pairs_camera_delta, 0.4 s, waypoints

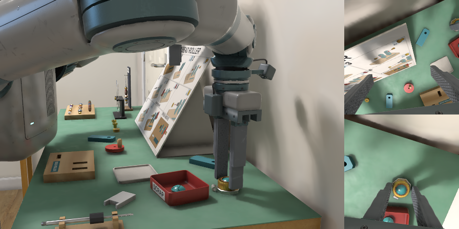R 105 117 692, 0 98 19, 36 18 -92, 45. L 9 -136 903, 0 98 19, -5 19 -98, 128. Camera 275, 0 -98 -19

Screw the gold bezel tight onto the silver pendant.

R: position x=+0 y=+0 z=+0 rotation rx=+0.0 ry=-3.5 rz=-0.6 grip=-45 | L: position x=+0 y=+0 z=+0 rotation rx=+0.0 ry=+0.0 rz=-0.1
